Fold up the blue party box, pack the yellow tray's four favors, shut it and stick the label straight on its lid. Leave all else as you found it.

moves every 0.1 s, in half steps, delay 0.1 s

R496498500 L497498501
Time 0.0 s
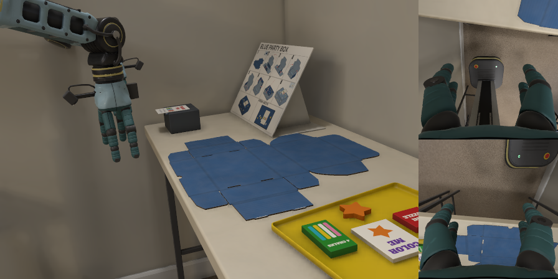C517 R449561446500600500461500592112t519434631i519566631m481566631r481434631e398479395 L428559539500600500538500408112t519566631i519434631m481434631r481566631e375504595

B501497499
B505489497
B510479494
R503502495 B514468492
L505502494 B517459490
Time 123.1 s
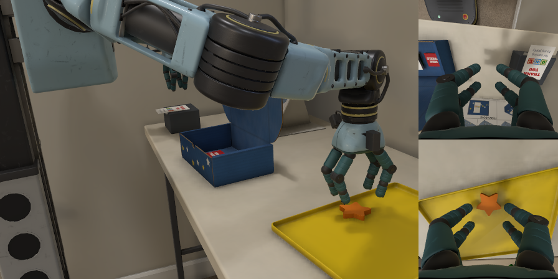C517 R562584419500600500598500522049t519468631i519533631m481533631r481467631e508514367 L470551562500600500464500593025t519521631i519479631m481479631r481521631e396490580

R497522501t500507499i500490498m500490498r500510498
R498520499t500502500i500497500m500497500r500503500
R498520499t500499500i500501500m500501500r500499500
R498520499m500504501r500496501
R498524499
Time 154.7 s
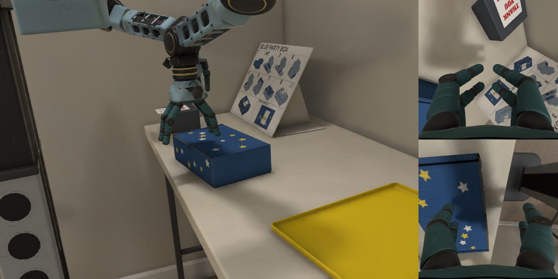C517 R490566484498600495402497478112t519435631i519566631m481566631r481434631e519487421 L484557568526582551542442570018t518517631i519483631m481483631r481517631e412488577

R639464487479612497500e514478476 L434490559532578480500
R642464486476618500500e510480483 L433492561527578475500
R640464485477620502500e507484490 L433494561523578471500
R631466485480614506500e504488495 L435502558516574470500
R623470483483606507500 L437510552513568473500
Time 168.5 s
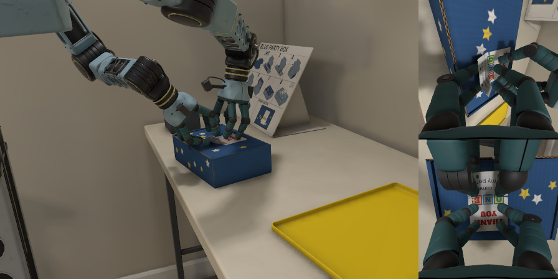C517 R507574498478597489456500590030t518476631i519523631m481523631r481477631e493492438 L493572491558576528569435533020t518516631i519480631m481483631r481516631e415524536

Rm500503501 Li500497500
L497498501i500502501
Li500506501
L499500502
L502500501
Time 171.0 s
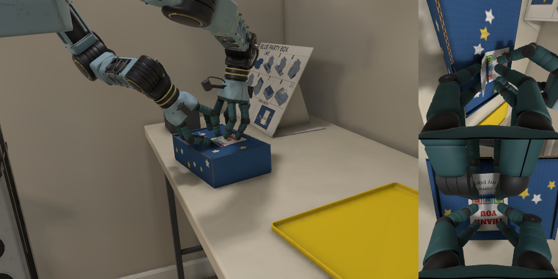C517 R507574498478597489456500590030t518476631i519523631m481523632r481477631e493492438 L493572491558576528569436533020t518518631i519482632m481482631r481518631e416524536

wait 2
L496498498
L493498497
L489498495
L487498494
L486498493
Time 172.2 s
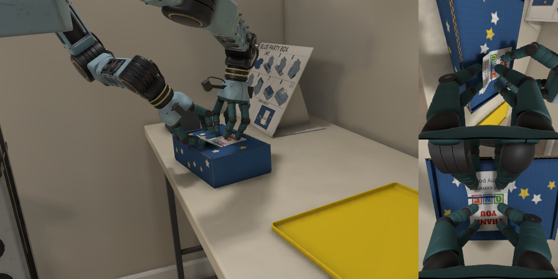C517 R507574498478597489456500590030t518476631i519523631m481523631r481477631e493492438 L490571490558576528569436533020t518518631i519482632m481482631r481518631e414525536

L489498495
hold
hold
hold
L464466514
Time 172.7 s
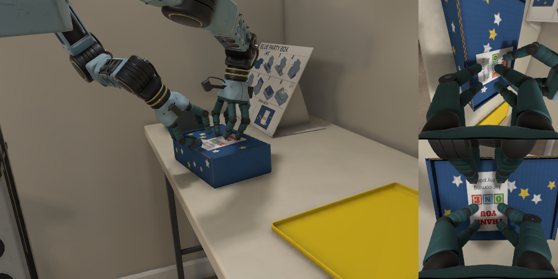C517 R507574498478597489456500590030t518476631i519523631m481523631r481477631e493492438 L488571489558576529569436533020t518518631i519482632m481482631r481518631e414525536

R499496497 L434436535499500502500
R497484496501500498500m500501500 L422420576497500507500
R495472497503500495500 L430424610492500516500
R484474492507500486500m500499500 L442434636487498532500
R469484485510500478500 L453442637483500541500
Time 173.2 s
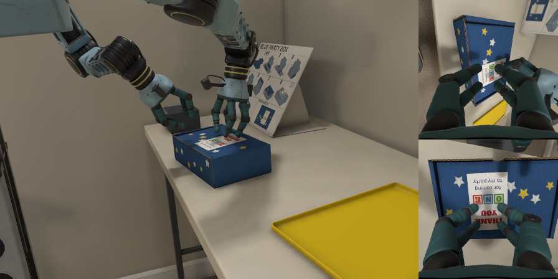C517 R506571498480597490456500590030t518476631i519523631m481524631r481477631e496490434 L476559502553581525573441535020t518518631i519482632m481482631r481518631e403518554

R459492478512500475500 L469458598486500533500
R456498477515500474500 L483474550
R459510478512500479500
R468526483509500486500 L498496504
R481536489503500493500
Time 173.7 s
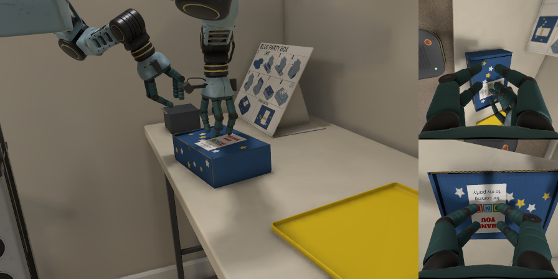C517 R498572494498600499456500590030t518476631i519523631m481523631r481477631e501490423 L471552518538590519581457539020t518518631i519482632m481482631r481518631e398511563

R492538494502500496500
R496526498
R496514498501500498500
R497510496503500493500e502496501 L499500497499500502500
R495510496507500486500r500500501
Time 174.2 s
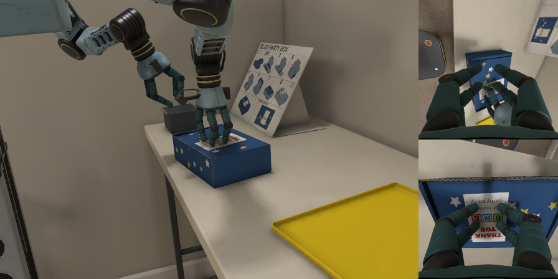C517 R497576494501600501456500590030t518476631i519523631m481522631r481477631e500491423 L470552518538590519581457539020t518518631i519482632m481482631r481518631e398511563

R497508496506500487500
R498506495i500499500m500499500r500501500
R500496496500500500500t500503500i500494499m500493499r500506499
R502482496497500505500t500505499i500492498m500491497r500508497
R501462498495500511500t500505499i500492498r500508498
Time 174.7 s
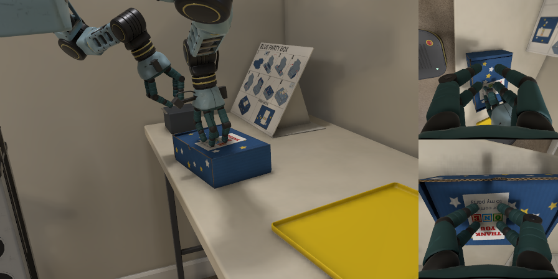C517 R497575493506600503456500590024t518479630i519519630m481518630r481481630e501490421 L471553518538591519582458540020t518518631i519482632m481482631r481518631e398511563

R501446494494500513500t500498501i500504501m500505501r500496501
R507442468
R514446438497500505500
R519452414
R521454404
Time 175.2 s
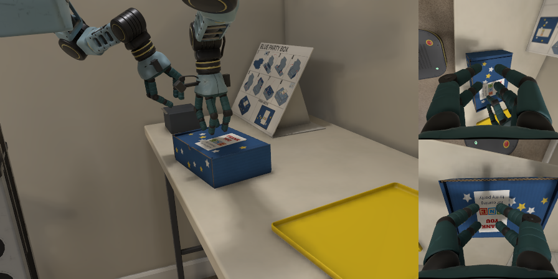C517 R499565487500600501456500590028t518477631i519522631m481522631r481478631e504484412 L470552518538591519582458540020t518518631i519482632m481482631r481518631e398511563

R522454402e512462404
R522454402
R520454403
R519456409
R513468435
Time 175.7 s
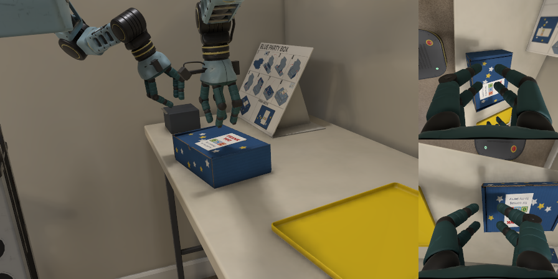C517 R504555467500600501456499590029t518477631i519522631m481523631r481477631e505477391 L471552518538591519582458540020t518518631i519482632m481482631r481518631e398511563

hold
hold
R499498497
hold
hold
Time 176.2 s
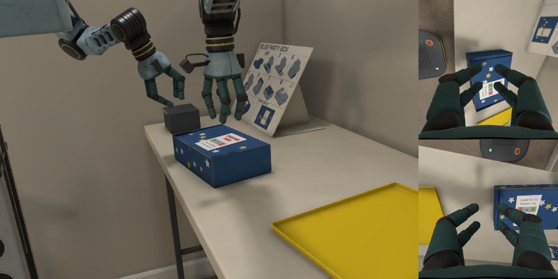C517 R505552461500600500456500590029t518477631i519522631m481523631r481477631e505476387 L471552518538591519582458540020t518518631i519482632m481482631r481518631e398511563

hold
hold
hold
hold
hold
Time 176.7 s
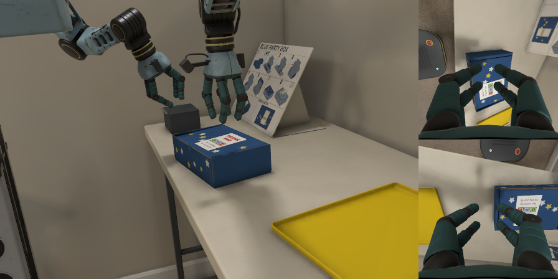C517 R505552461500600500456500590029t518477631i519522631m481523631r481477631e505476387 L471552518538591519582458540020t518518631i519482632m481482631r481518631e398511563

hold
hold
hold
hold
hold
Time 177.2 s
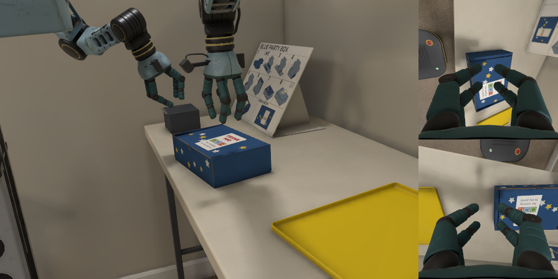C517 R505552461500600500456500590029t518477631i519522631m481523631r481477631e505476387 L471552518538591519582458540020t518518631i519482632m481482631r481518631e398511563

done
